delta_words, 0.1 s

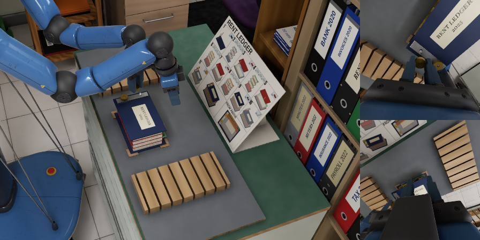R 36 1069 1032, 22 97 3, 9 1 -100, 34. L -101 1172 1177, 0 100 0, -64 0 -77, 25. Base. Camera 1309, 4 75 66, 100 -5 0

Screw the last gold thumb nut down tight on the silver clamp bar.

R right 0 L right 4 near 2 tipaway 0 close 25 B500500500
